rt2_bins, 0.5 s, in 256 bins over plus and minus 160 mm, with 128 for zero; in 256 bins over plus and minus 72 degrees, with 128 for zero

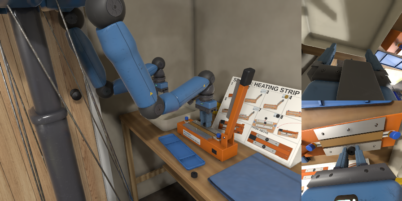R 527 -174 872, 0 0 -100, 3 100 0, 25. L 478 133 913, 0 0 -100, 0 -100 0, 94. Base. Camera -166 -844 1347, 48 81 -34, 84 -53 -8

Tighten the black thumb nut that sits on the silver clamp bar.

0 128 128 128 128 128 30 214 128 128 128 128 128 128 0 128 128 128
